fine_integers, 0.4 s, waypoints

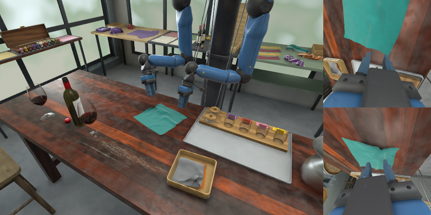R 363 -235 103, 26 45 -85, -96 0 -29, 36. L 355 -8 98, 31 -1 -95, -95 6 -31, 38. Base. Camera 1130 426 724, -64 -49 -59, -60 80 -1
36342,-23476,10276,-19020,17794,1718,3567,35492,-766,9762,-19869,21141,-3342,3798,0,0,0

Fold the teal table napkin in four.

38767,-22773,9907,-20308,22214,504,3867,41672,-3163,9509,-20672,23497,-182,3798,-3,-11,-1
